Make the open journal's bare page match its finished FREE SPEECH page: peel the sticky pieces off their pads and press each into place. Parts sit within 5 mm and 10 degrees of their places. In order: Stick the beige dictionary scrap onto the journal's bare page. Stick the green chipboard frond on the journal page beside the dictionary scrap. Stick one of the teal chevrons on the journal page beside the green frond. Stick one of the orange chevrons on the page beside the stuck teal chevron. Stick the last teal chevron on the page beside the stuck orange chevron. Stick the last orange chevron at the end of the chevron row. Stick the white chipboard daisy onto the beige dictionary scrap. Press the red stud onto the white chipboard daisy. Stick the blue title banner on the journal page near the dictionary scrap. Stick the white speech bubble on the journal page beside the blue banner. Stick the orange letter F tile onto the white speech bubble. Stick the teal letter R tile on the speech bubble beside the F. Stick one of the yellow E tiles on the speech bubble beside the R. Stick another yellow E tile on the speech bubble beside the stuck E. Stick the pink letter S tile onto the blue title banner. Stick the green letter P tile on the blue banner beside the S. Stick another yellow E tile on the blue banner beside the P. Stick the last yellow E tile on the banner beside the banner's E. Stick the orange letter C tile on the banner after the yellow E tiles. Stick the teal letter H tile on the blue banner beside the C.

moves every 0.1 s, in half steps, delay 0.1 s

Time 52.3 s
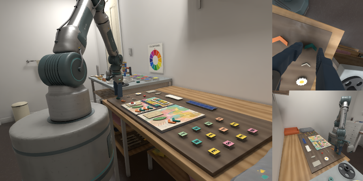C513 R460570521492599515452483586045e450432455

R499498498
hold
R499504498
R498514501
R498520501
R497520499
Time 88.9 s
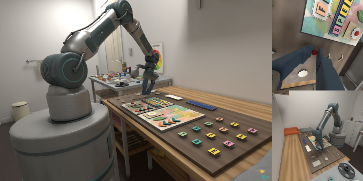C513 R508569505472595485417468454017e481448456

R503480392
R503486392
R505488391499500498500
R505490391
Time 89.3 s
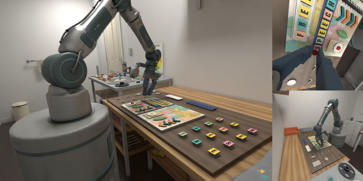C513 R509566483473595486417470454015e481437443

R505490391501500497500
R503494392
R503496392501500497500
R503498392
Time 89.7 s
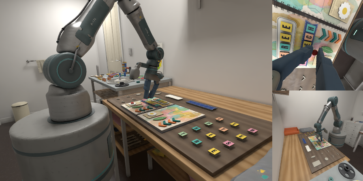C513 R510564461475596487416471453015e480429431

R505500391498498496500
R504504394498498496500
R504506398
R504506411499500498500
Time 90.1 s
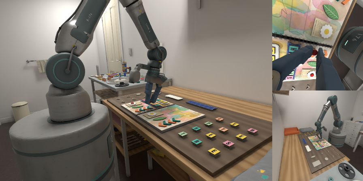C513 R511565440476596488416473453015e480425420

R503508429499500498500
R502508454
R501506475499500498500
R501502488
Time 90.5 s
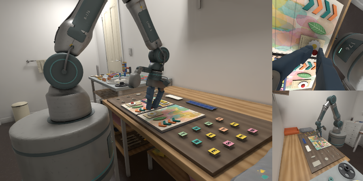C513 R511567424477597488416474453015e482423413

hold
R497498499
hold
hold
